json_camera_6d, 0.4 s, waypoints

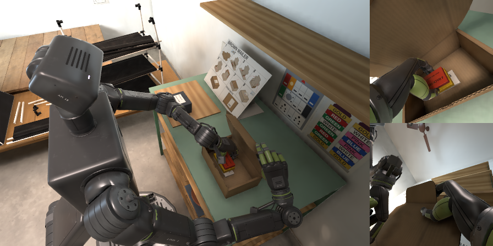R 273 100 726, -10 -72 69, -33 -63 -71, 35, tips 26 23 124, 23 73 126, 6 72 125, -10 40 66, -21 39 60. L 184 162 910, 3 67 74, -93 29 -22, 43, tips 15 -18 124, 24 -76 125, 6 -76 125, -10 -43 56, -22 -42 51. Base. Camera 1611, -1 -68 -74
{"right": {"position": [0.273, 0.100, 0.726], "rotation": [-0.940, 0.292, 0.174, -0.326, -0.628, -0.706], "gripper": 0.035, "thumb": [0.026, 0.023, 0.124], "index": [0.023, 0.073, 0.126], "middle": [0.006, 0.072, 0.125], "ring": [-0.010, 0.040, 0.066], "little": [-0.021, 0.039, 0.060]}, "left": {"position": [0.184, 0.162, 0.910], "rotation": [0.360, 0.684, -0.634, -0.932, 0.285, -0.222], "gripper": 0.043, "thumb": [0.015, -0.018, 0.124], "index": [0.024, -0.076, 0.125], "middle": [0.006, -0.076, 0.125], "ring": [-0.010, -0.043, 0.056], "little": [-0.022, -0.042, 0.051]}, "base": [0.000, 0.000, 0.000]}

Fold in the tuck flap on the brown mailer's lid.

{"right": {"position": [0.263, 0.106, 0.735], "rotation": [-0.640, 0.534, 0.552, -0.768, -0.441, -0.464], "gripper": 0.039, "thumb": [0.008, 0.020, 0.125], "index": [0.024, 0.073, 0.126], "middle": [0.006, 0.072, 0.125], "ring": [-0.010, 0.040, 0.066], "little": [-0.021, 0.039, 0.060]}, "left": {"position": [0.183, 0.166, 0.914], "rotation": [0.359, 0.688, -0.631, -0.933, 0.284, -0.221], "gripper": 0.028, "thumb": [0.018, -0.045, 0.117], "index": [0.022, -0.060, 0.121], "middle": [0.006, -0.064, 0.121], "ring": [-0.010, -0.043, 0.056], "little": [-0.022, -0.042, 0.051]}, "base": [0.000, 0.000, 0.000]}
